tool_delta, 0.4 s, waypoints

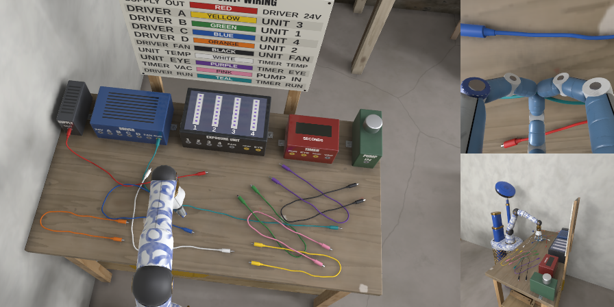R -178 1452 471, 0 100 -1, -70 1 71, 1, tips 0 -9 134, 7 4 134, -7 4 133. Base. Camera 1478, 0 91 42, 100 0 0

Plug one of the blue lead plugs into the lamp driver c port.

R457526473500500500499t500507495i490495493m509495494 B500500500
